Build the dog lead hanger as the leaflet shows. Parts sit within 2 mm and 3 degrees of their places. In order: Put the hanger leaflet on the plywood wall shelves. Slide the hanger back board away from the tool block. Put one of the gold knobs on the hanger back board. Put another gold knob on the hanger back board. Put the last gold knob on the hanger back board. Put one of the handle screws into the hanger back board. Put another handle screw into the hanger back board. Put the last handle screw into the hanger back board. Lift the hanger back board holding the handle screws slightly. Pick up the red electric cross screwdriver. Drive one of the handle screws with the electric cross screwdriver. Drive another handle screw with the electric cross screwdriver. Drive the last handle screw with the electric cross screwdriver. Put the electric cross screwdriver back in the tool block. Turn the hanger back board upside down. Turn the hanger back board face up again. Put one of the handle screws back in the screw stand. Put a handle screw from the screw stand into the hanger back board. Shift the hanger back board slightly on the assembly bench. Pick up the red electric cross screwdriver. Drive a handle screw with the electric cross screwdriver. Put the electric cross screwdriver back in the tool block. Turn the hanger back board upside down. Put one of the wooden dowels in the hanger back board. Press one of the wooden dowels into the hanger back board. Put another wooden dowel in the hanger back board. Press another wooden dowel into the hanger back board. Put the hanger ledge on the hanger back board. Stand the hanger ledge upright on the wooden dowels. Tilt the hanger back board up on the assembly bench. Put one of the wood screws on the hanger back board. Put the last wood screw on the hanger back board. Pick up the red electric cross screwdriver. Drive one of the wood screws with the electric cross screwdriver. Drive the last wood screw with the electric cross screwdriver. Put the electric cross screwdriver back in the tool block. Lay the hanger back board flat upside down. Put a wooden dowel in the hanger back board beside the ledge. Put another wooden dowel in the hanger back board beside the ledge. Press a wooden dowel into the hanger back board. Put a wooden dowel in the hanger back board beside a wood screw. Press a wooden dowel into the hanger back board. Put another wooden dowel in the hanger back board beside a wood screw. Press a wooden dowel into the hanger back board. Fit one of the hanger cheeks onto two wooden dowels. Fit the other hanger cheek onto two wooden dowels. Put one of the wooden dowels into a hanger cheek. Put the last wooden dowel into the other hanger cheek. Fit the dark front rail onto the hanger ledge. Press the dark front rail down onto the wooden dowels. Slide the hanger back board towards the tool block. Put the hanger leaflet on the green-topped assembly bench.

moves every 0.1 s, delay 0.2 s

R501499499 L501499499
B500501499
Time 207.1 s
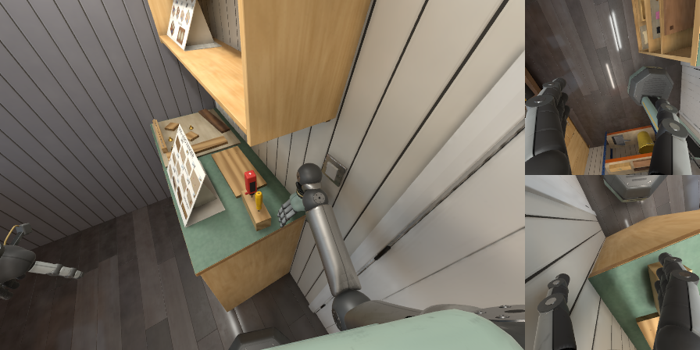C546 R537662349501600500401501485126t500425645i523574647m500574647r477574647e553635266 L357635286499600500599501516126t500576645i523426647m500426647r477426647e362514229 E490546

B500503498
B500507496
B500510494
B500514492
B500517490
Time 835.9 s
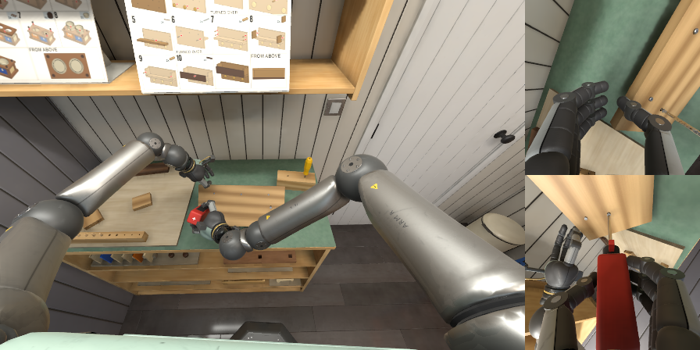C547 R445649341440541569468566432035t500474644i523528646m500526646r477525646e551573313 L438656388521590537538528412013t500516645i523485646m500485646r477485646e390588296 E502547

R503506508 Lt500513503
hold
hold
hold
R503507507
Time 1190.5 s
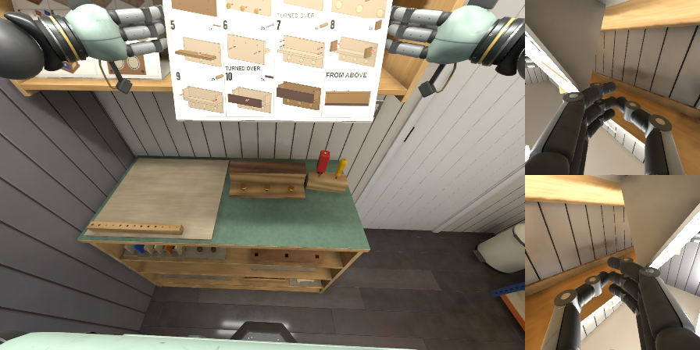C547 R563519362436500577423500436000t500487643i523502646m500501645r477500645e642544245 L448520366570500572428500570000t500513643i523496646m500499644r477498646e356544258 E502547

R493550498 L506551499
R493550499 L506550499t500499499
R493549497m500508502 L506548496
R493550495 L506549495
R494548495 L506548495t500499500
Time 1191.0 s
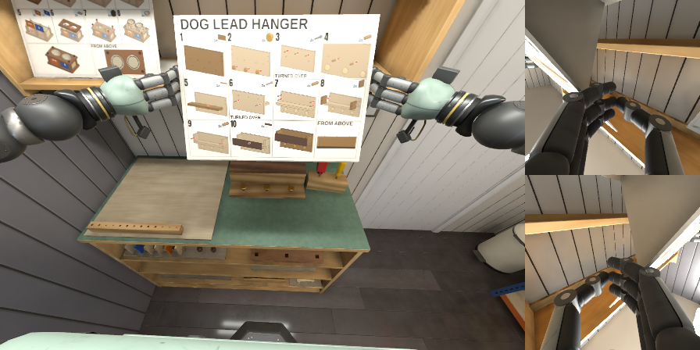C547 R563545359437500577423499437000t500487643i523502646m500501645r477500645e644550236 L448546363570500572428500570000t500514643i523496646m500499644r477498646e354550249 E502547

R494549497t500501499 L506549497m500490503
R493550498 L506550498
R493550498e499508515 L506549498e502507516
R494550498e497507517 L506549498e503507519
R494549497 L506548497
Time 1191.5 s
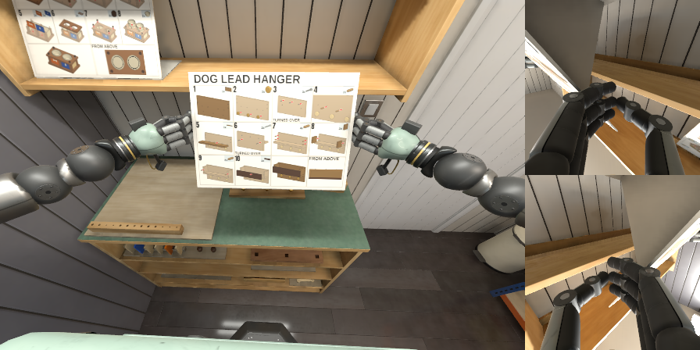C547 R563572359436500577423500436000t500486643i523502646m500501644r477500645e644554237 L448572363570500572428500570000t500514643i523496646m500500644r477498646e354554251 E502547

R493549497 L506549497
R493549497 L506548497
R493548498 L506548497
R493548498 L507548497
R493549497 L507548498e513520527
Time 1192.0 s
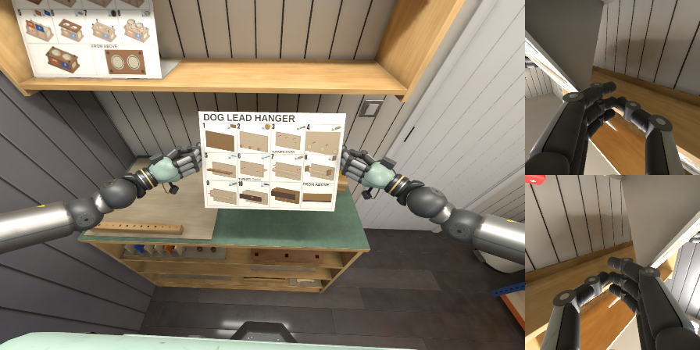C547 R563599359436500577423500436000t500486643i523502646m500501644r477500645e642560245 L448599363570501572428500570000t500514643i523496646m500500644r477498646e356559259 E502547

R493549497 L507548498m500490503e515523527
R493548498e486524526 L507548498e516525525
R493548498e484526525 L507548497e517528523
R493545498 L506545497e519529521
R493542498 L506541498
